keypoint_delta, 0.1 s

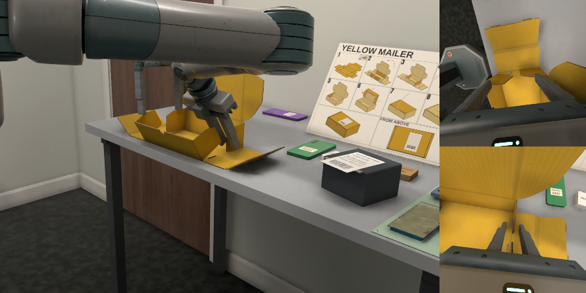R 31 369 1167, 36 84 40, 74 0 -67, 35. L -162 316 1304, 3 99 -12, 70 6 71, 122. Base. Camera 403, 1 31 95, 100 -2 0

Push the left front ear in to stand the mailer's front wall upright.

R506460506490511484488511483 L506513506492501492503499504 B500500500
